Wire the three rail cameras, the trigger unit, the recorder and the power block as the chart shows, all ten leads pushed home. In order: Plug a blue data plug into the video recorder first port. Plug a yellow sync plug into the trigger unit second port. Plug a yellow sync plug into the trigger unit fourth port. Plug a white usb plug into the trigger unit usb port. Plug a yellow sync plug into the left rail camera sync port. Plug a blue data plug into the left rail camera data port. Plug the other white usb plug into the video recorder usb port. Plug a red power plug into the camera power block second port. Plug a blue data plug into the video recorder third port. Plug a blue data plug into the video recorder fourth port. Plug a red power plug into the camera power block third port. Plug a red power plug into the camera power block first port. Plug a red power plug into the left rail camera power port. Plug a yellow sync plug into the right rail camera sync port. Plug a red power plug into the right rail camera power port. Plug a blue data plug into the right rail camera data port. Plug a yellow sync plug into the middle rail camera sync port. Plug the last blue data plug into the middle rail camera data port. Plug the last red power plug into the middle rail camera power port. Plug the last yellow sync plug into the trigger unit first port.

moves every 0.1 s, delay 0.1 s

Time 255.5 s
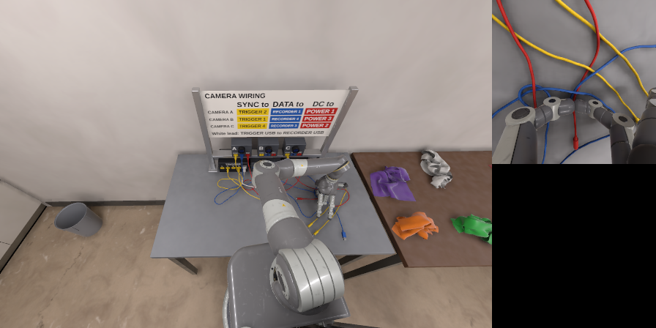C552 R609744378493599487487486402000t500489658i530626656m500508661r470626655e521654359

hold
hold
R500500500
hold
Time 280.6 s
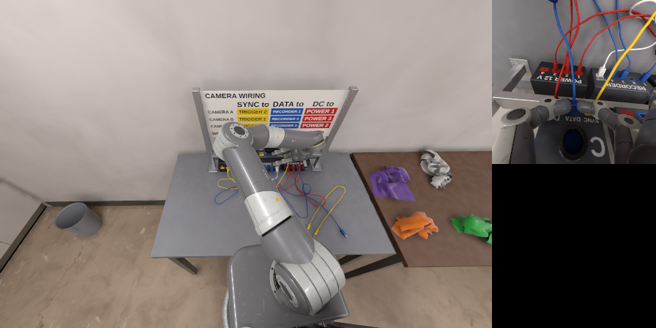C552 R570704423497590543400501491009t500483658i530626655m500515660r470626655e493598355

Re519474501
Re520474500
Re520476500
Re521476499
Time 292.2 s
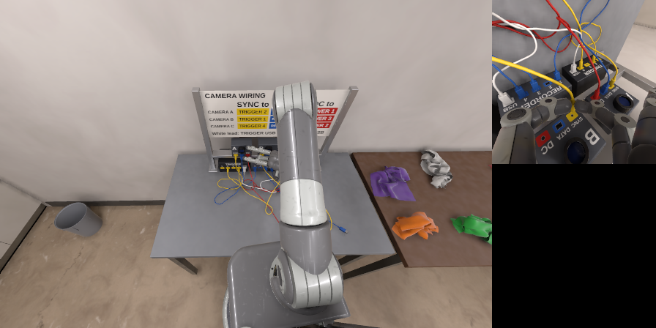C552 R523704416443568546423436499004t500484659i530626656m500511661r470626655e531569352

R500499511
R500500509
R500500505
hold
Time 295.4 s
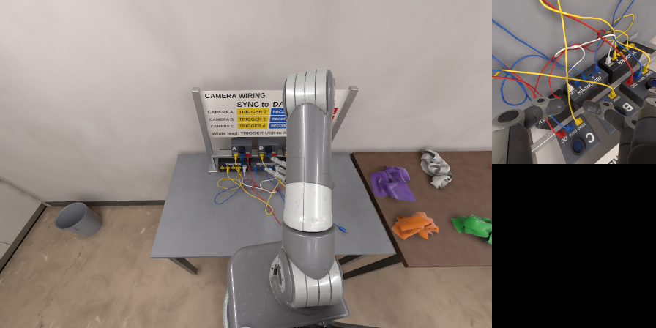C552 R557703385482577561424449541029t500472658i530625657m500525661r470625657e534558344

R542514469494527493500e488509507
R542515469493527493500e487511508
R543514470493528494500e489511508
R543514470492528495500
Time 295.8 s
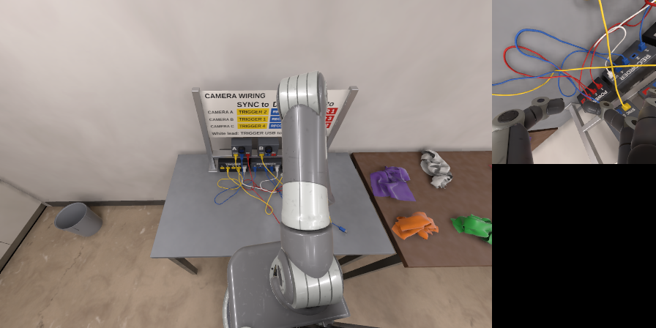C552 R577710370514583555443461573029t500472658i530625657m500525661r470625657e531562347

R543514470492527495500
R543514471491527496500
R544514472491527497500
R544514471491527498500
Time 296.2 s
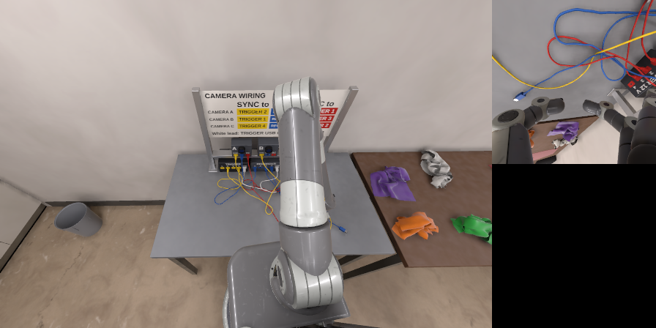C552 R597716356537587533477474594029t500472658i530624657m500525661r470625657e533568351

R544514471491527500500
R544514473491527500500
R539517476492527501500
R532520481494526501500
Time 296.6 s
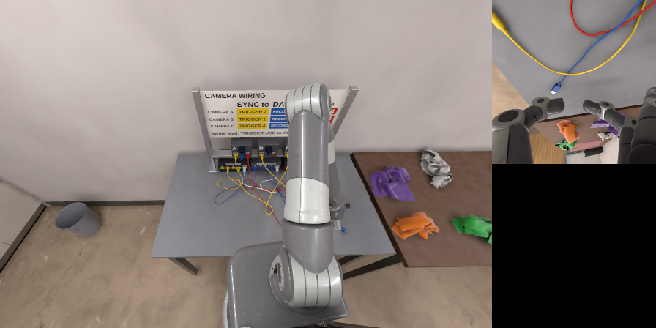C552 R616722343545589504517487598029t500472658i530624657m500525661r470625657e545573354

R521522489496523501500
R509522496498519501500
R502518500499514500500
R500513501500509500500
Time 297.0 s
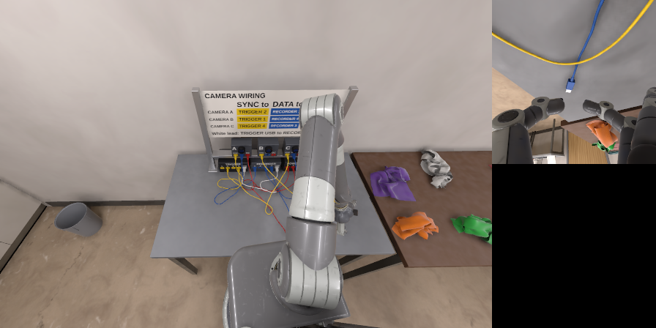C552 R624732337541590485548492587029t500472658i530624657m500525661r470625657e552582357

R499507501500505500500
R500502500
hold
hold
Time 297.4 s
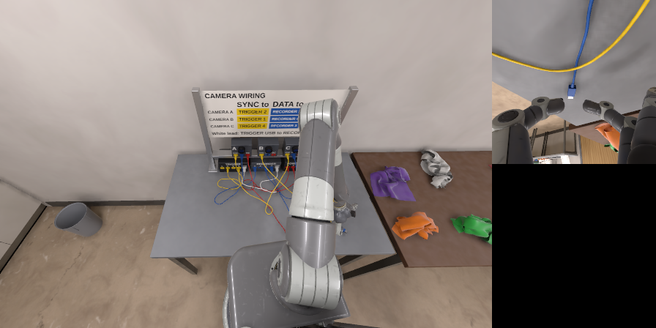C552 R624735338540590482554492584029t500472658i530624657m500525661r470625657e552584358

hold
R500507500t500507500m500494500
R500515501
R500518501500500499500
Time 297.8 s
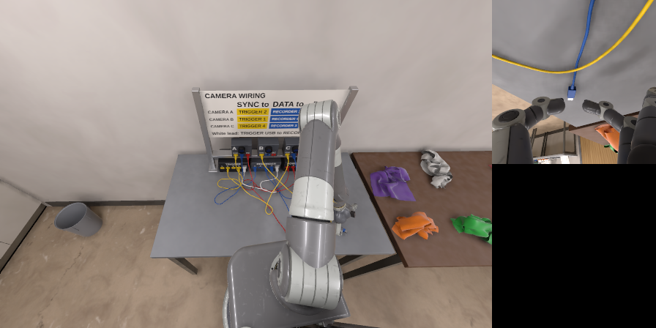C552 R624738338540590482554492584022t500476658i530624657m500521661r470625657e553587359

R500516500t500504500m500494500
R500513500m500494500
R500509500t500502500
R500505500t500503500m500494500
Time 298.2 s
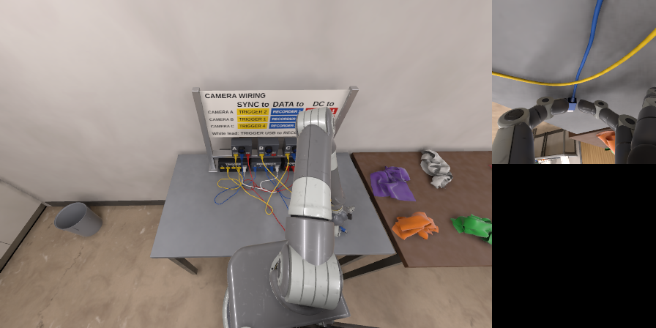C552 R624744338541589482554492584012t500480658i530624657m500515661r470625657e552594361

Rt500504500m500494500
Rt500502498i500499500m500495497r500499501
Ri500498502r500498502
Ri500498502r500497503
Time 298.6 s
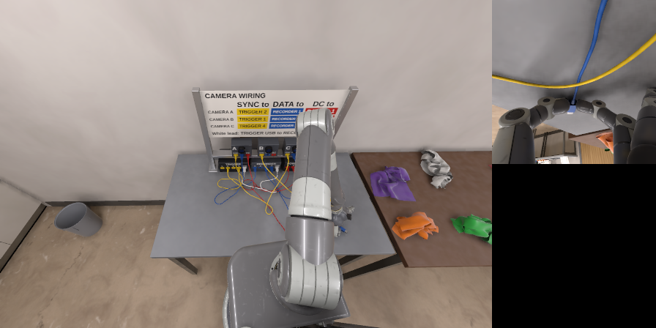C552 R624744338541589482553492584010t500480658i530622660m500513660r470624658e552594361

Rt500504498m500494497r500497503
Rt500505498i500499501m500493497r500497503
Ri500498502r500497502
Ri500496503m500492496r500496503
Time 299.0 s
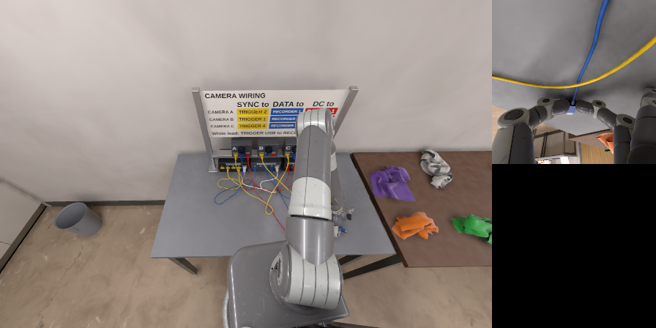C552 R624744338541589482553492584009t500480658i530621661m500513660r470620661e553594361

Rt500506497i500495504m500491495r500496503
Rm500490495r500492506
Rt500507497i500494505m500490495r500492506
Rt500507496i500495504m500489494
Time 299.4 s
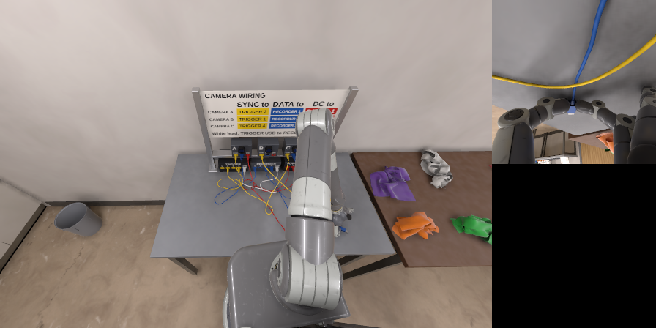C552 R624744338541589483553492584009t500481658i530618663m500513660r470613666e553594361

Rt500508496i500496503m500488494
Ri500498502m500487493
Rt500509495m500486492
Rm500485492
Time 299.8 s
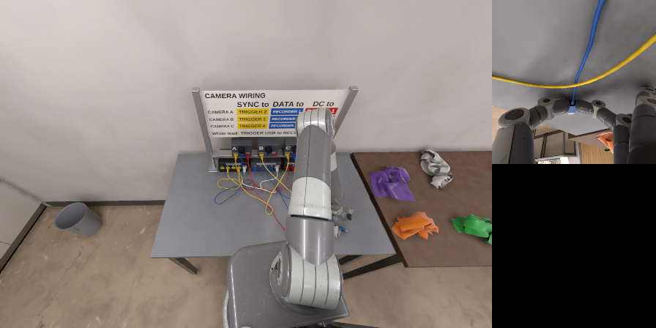C552 R624744338541589483553491584009t500481658i530617664m500512660r470610668e553594361

Rt500510495i500506495r500508493
Ri500509492r500514489
Ri500511490r500515488
Ri500505495m500485491
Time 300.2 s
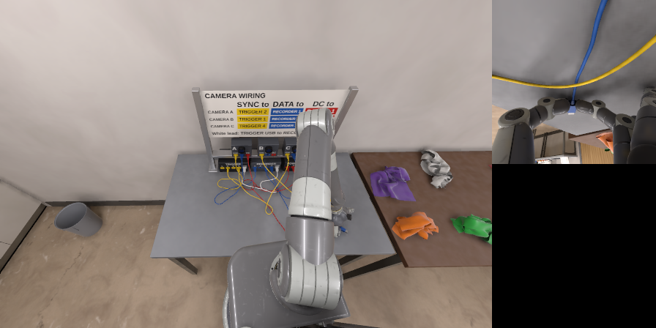C552 R624744338541589483553492584008t500481658i530624657m500513661r470622659e553594361

Ri500501499
Ri500498502
Ri500497503r500501499
hold
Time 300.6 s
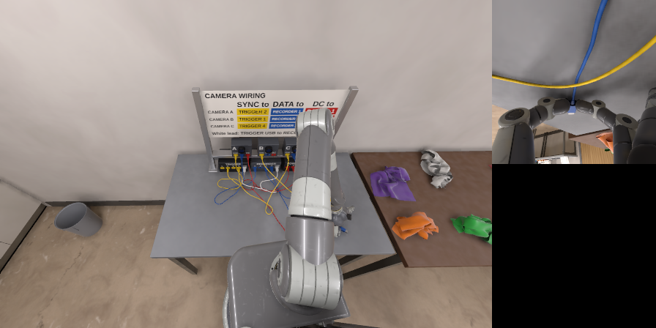C552 R624744338541589482553492584008t500481658i530625657m500513661r470626656e552594361

hold
hold
R500491500500496500500
R499479500500492500500
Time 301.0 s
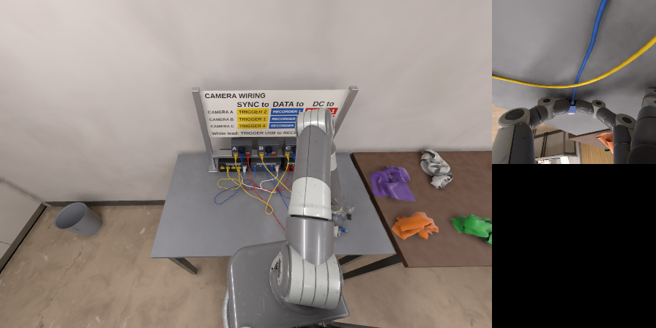C552 R624743338542589483551492585008t500481658i530623659m500513661r470626655e552592360

R495465502500485500500
R488456505500479500500
R476459512500474500500
R465466519499470500500
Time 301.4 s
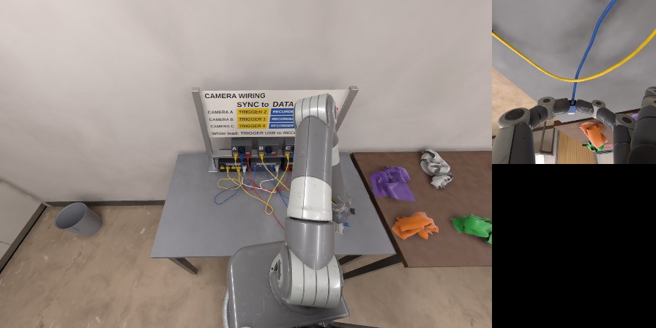C552 R618726341544590497523492597008t500481658i530623659m500513661r470626655e544576355

R457476524499469500500
R453483526499470500500
R452486527498470500500
R452487528499470500500
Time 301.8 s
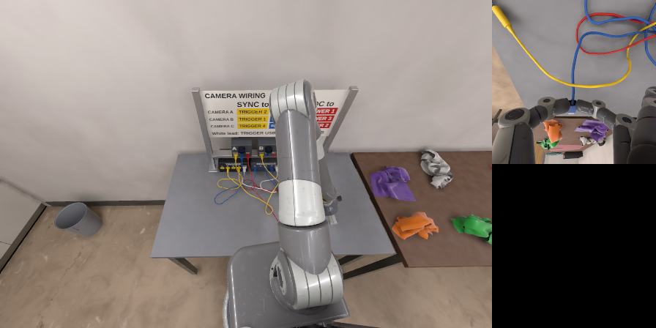C552 R598717353541590516476494597008t500481658i530623659m500513661r470626655e525567350

R452487528499470500500
R452487527499470500500
R452486527500470500500
R453487527500470500500
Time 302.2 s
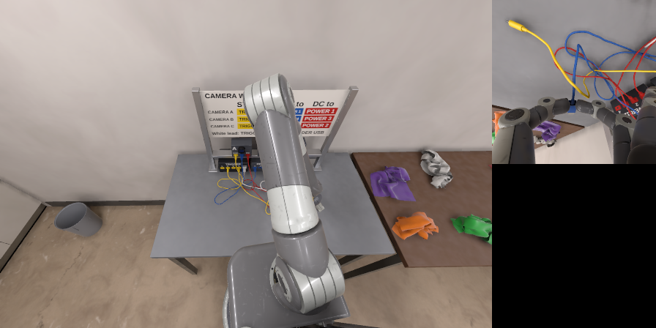C552 R576710365530590532434495575008t500481658i530623659m500513661r470626655e511560342

R453487528499470499500
R453486528499470499500e486485481
R453486528500470500500e492485483
R453487528500471500500
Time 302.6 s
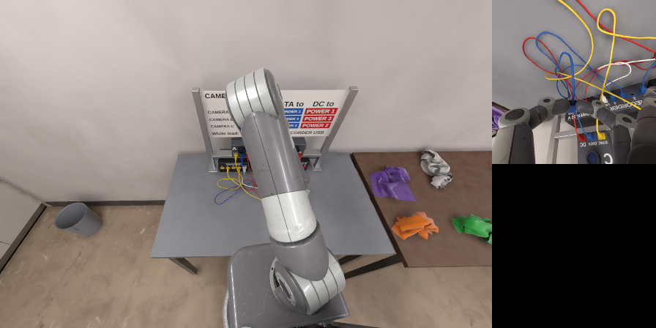C552 R554704378514590541407497537008t500481658i530623659m500513661r470626655e505553334

R455488530500471500500
R457489533500472500500
R466495539499479500500
R476501544500486500500
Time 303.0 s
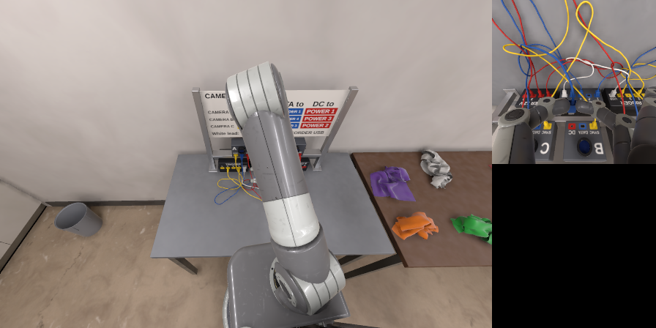C552 R535700394498590543400499498008t500481658i530623659m500513661r470626655e507550331

R488506542500492501500
R495507535e509513517
R500506525e504511513
R500504517e504508508
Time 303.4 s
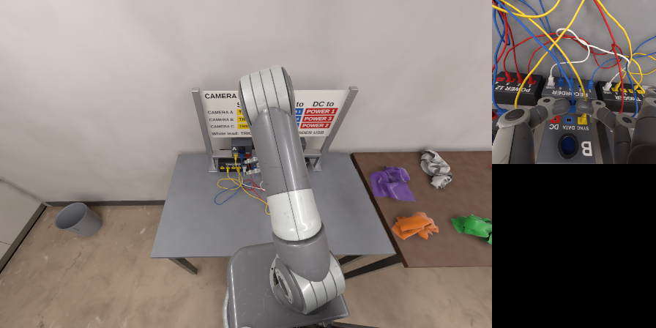C552 R532703409494590542400498491008t500481658i530623659m500513661r470626655e511555337

R500502509e502504504
Re500501501
hold
hold
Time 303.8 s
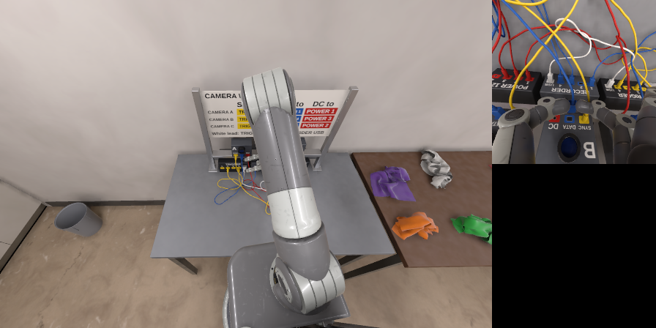C552 R532704411494590543400498491008t500481658i530623659m500513661r470626655e512556339

hold
hold
hold
R500500506501500499500
R500500512
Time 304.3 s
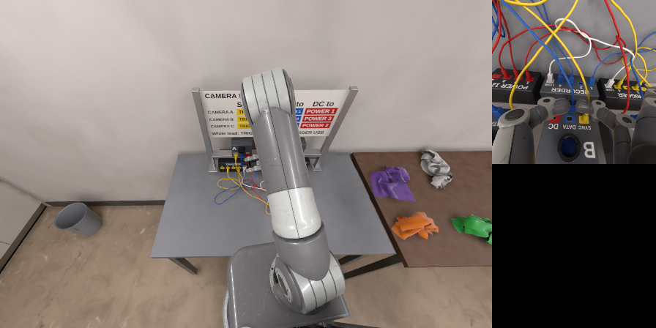C552 R532704412495590543400498491008t500481658i530623659m500513661r470626655e511556339

R500500514
R501500513500501500500
R500500510
R499499509
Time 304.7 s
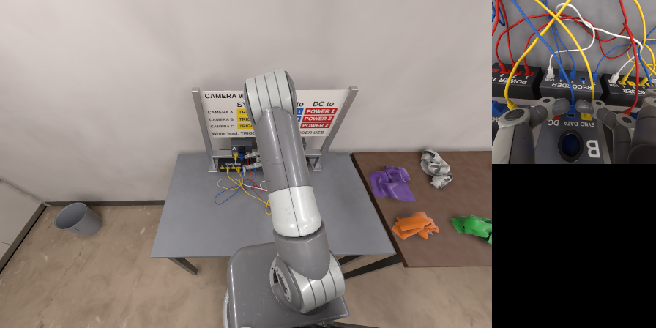C552 R532704418496590543400499492008t500481658i530623659m500513661r470626655e513558341

R500499507
R501500506
R500500505
hold
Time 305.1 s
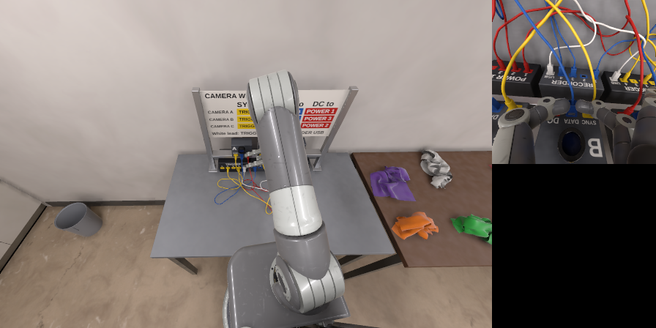C552 R532704420496590543400499492008t500481658i530623659m500513660r470626655e515558342

hold
hold
R500500505
R500500509
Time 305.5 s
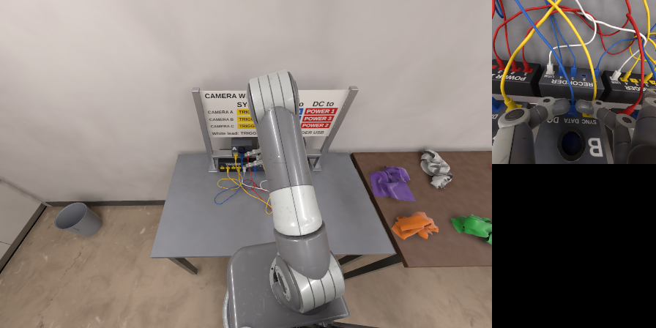C552 R532704421496590543400499492008t500481658i530623659m500513660r470626655e515558342

R500500511
R499500512501500500500
R499500510
hold
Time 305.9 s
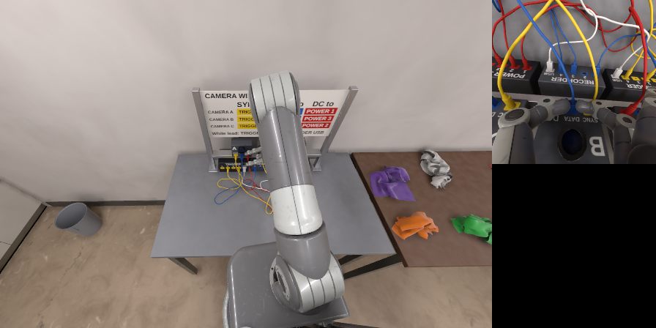C552 R532704423496590544400499492009t500481658i530623659m500513660r470626655e516559343

hold
R500500504t500498500i500502498m500505500r500498501
R500500501t500492500m500513500
R500501500t500490500m500515499r500499501
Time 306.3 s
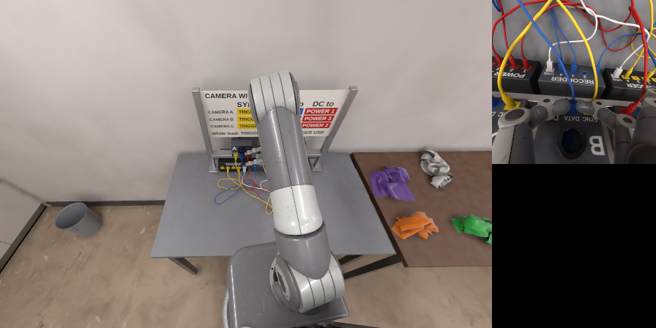C552 R532703423496590544400499492013t500480658i530623658m500516660r470624657e515559342

R500501497t500492500m500511500
R500497490t500497500m500504500
R500492481m500500501
R501483469t500501500m500498500
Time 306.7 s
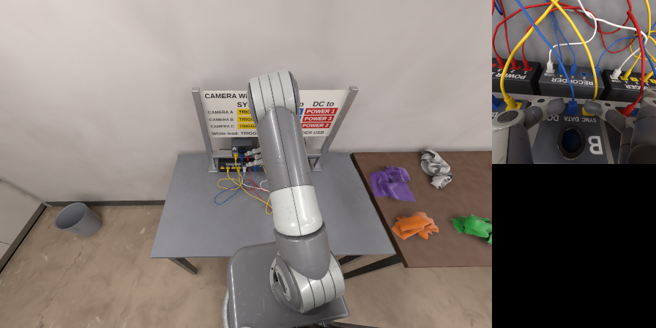C552 R532702418495590544400499492030t500473658i530623659m500526660r470625657e514556339

R502477460500503500500m500497500
R504481455500512500500m500498500
R506490454500521501500
R506500460500528501500
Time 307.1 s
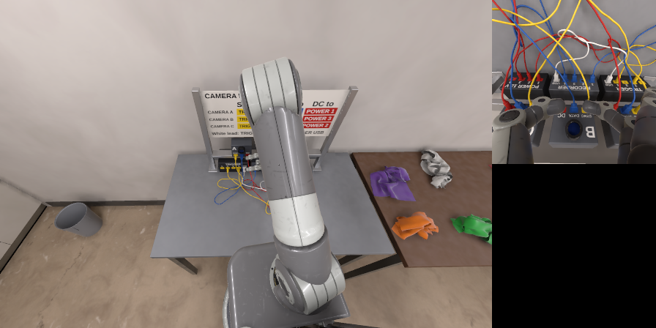C552 R534694399502589545400498509027t500474658i530623659m500524660r470625657e508546327

R506506466500531501500
R507509469501532500500
R507509470501532500500
R507508469501532500500
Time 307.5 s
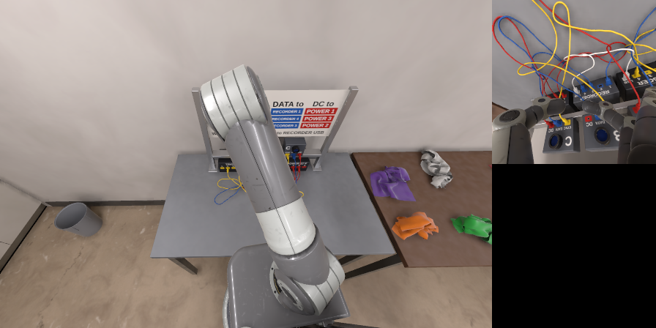C552 R537697385521589540416495555027t500474658i530623659m500524660r470625657e493549321

R508508470501532500500
R507508470501531499500
R506509470501531499500
R507508470502531499500
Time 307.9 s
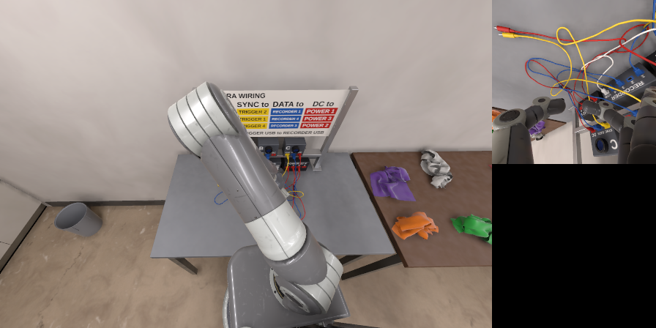C552 R541701371538588527452493587027t500474658i530623659m500524660r470625657e481554316

R508508471502531499500
R508508471501531499500
R507508471501531499500
R508508471501531499500
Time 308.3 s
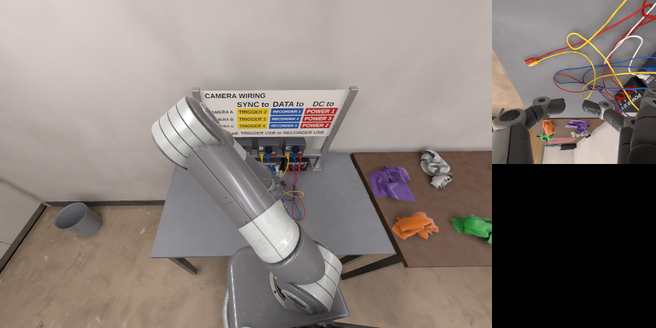C552 R544704357548587509499491600027t500474658i530623659m500524660r470625657e474559316

R508508471500532500500
R509508471500532500500e505507515
R509509472500531499500e506509517
R509514473500531499500e507514523
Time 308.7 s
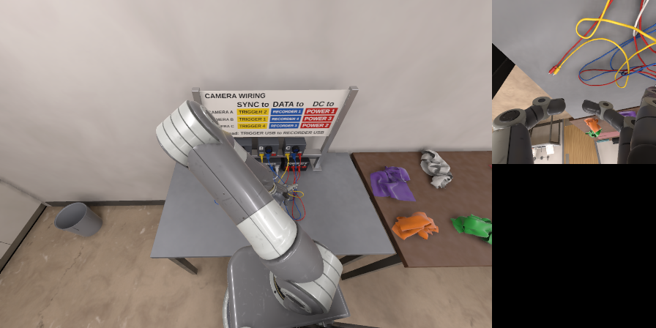C552 R548708344548587486546489588027t500474658i530623659m500524660r470625657e475564321

R508521475500531499500e510519529
R507532481500529499500e514528537
R506540487500526500500
R503540492500520500500
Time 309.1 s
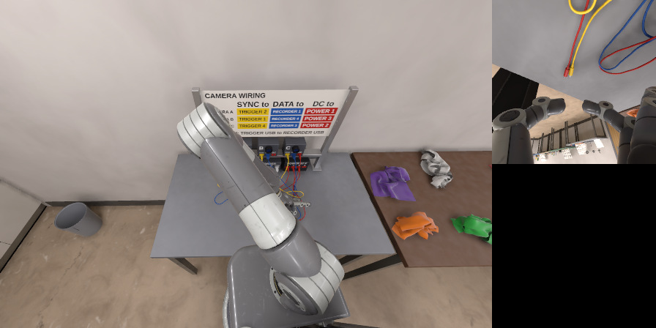C552 R551722334539586466580487559027t500474658i530623659m500524660r470625657e480576337

R502535497500513501500
R501526499500508501500
R501517500501505501500
R500508500501503501500
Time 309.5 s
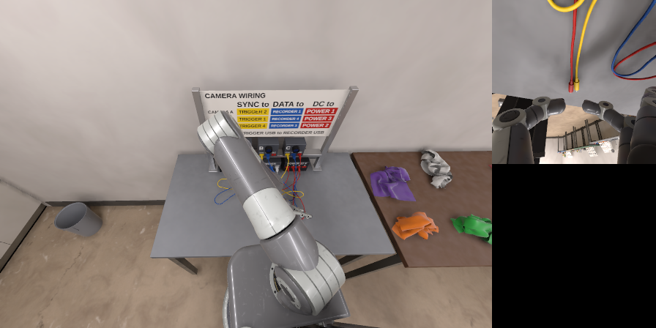C552 R551734333533586460588488546027t500474658i530623659m500524660r470625657e485587346

hold
R500500500
hold
hold
R500490500
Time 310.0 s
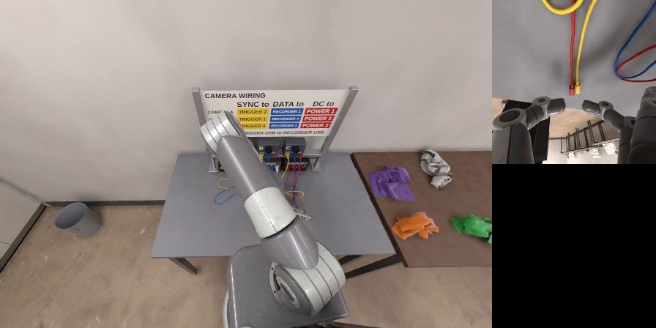C552 R551735333532586461588488545027t500474658i530623659m500524660r470625657e486587346

R501480497
R507476487502499501500
R513480476503499503500
R514499477503499503500
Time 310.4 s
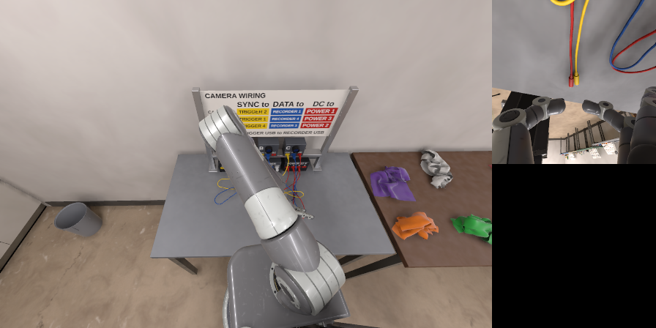C552 R553726330531587463588488546027t500474658i530623659m500524660r470625657e491576344

R510518483502499502500
R504522492501500501500
R501517498
R500509499
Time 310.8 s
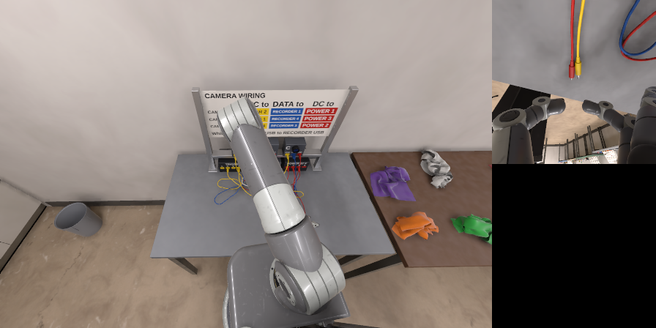C552 R557733323529589465588489546027t500474658i530623659m500524660r470625657e498581350

hold
R500500500
hold
hold
R500505500t500504500i500502498m500495500
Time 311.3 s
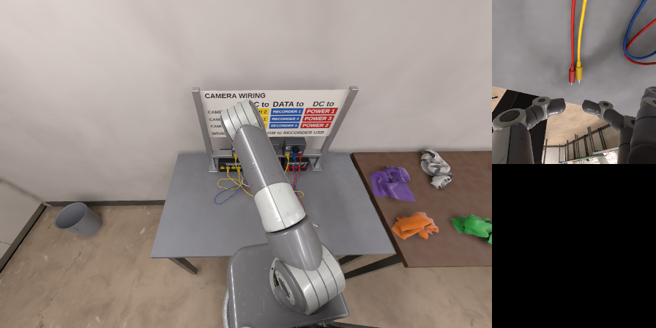C552 R557734323529589465588489546027t500474658i530623659m500524660r470625657e498581351

R500511500
R500513500m500495500
R500512501t500504500m500497500
R500511501m500498500
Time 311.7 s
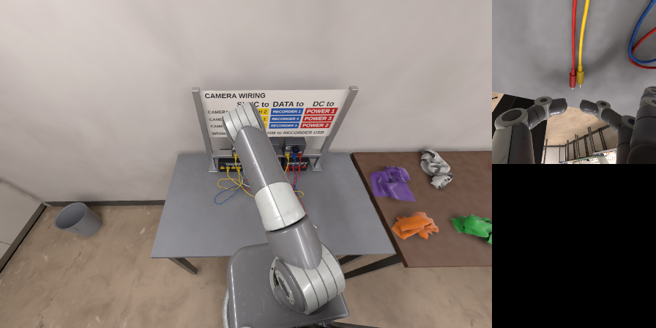C552 R557739323529589465588489546019t500477658i530622659m500519660r470625657e499586353

R500510500t500500499m500497499
R500510500t500505497i500500499m500488495r500495504
R500509500t500501499i500502498m500497499r500499501
R500505500t500506498i500500499m500491496r500495504
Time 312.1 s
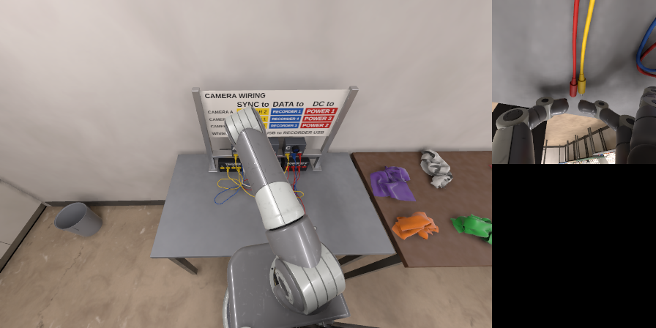C552 R557744323529589465588489546009t500480657i530620661m500512658r470623658e500591355

Rt500500502i500505496m500506503r500502498
Rr500502498
Ri500508493
R500500500500500501500t500504500i500504496m500497501
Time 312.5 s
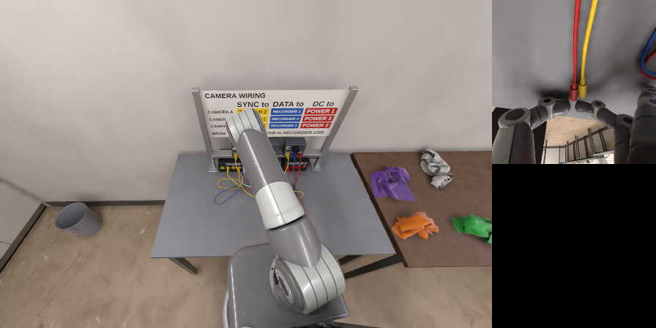C552 R557744323529589465588489546010t500482658i530621660m500515659r470623658e501591355

Rt500506500
hold
Rt500505500m500495500
Rt500504500m500495500
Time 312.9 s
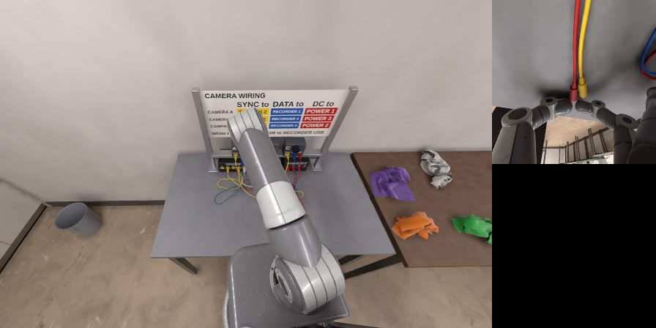C552 R557744323528589465588490546002t500486658i530624657m500511660r470624657e502591356

Rt500504500
Rt500501499m500497498
Rt500501498i500496503m500496497r500496503
Ri500495505r500495505
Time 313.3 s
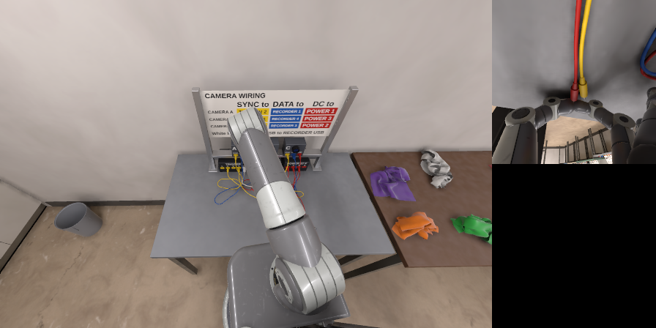C552 R557744323528589465588490546000t500489658i530624657m500508660r470624657e502590356

Rt500502499i500495505m500496498r500495505
Ri500495504m500497499r500495504
Ri500498502r500498502
hold
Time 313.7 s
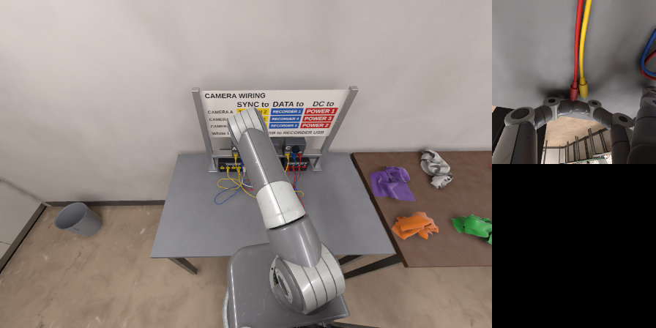C552 R557744323528589465588490546000t500489657i530618663m500506659r470618663e502590356

Ri500498501r500498501
Ri500499500r500499500
hold
Ri500509493r500509492
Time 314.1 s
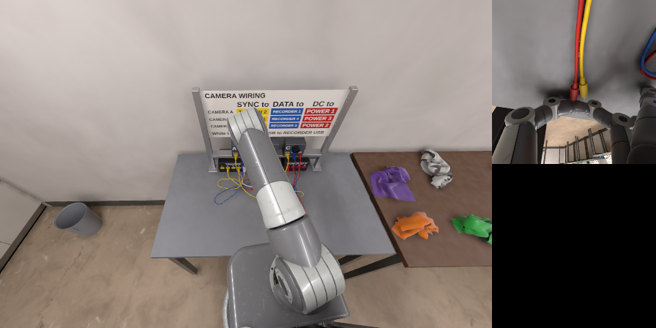C552 R557744323528589465588490546000t500489657i530617663m500506659r470616664e502590356

Ri500507494r500509492
Ri500507494r500507494
Rr500504497
Ri500506495
